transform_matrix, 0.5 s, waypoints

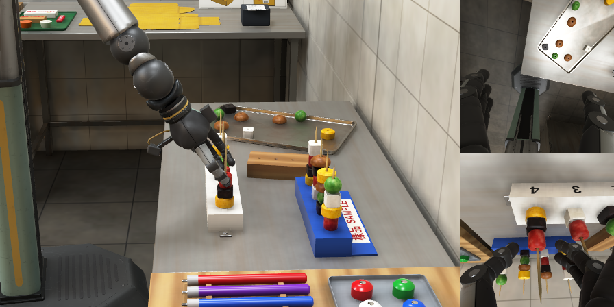R 368 -777 115, 55 -5 -83, 7 100 -1, 51, tips 0 -35 145, 23 106 126, 0 34 147, -23 33 146. L 483 -55 404, 0 0 -100, 0 -100 0, 126, tips 0 76 145, 23 -74 147, 0 -74 147, -23 -74 147. Base. Camera 111 -2166 717, 18 91 -37, 98 -19 0
right matrix: -0.831 0.070 0.552 0.368 0.053 0.997 -0.047 -0.777 -0.554 -0.009 -0.832 0.115; gripper: 0.051; thumb: 0.000 -0.035 0.145; index: 0.023 0.106 0.126; middle: 0.000 0.034 0.147; ring: -0.023 0.033 0.146
left matrix: 1.000 0.000 -0.003 0.483 0.000 -1.000 0.002 -0.055 -0.003 -0.002 -1.000 0.404; gripper: 0.126; thumb: 0.000 0.076 0.145; index: 0.023 -0.074 0.147; middle: 0.000 -0.074 0.147; ring: -0.023 -0.074 0.147
base: 0.000 0.000 0.000

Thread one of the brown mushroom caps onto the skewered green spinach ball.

right matrix: -0.830 0.071 0.553 0.351 0.053 0.997 -0.048 -0.763 -0.555 -0.011 -0.832 0.195; gripper: 0.052; thumb: 0.000 -0.037 0.145; ring: -0.023 0.033 0.147
left matrix: 1.000 0.000 -0.002 0.483 0.000 -1.000 0.001 -0.055 -0.002 -0.001 -1.000 0.404
base: 0.000 -0.001 0.000
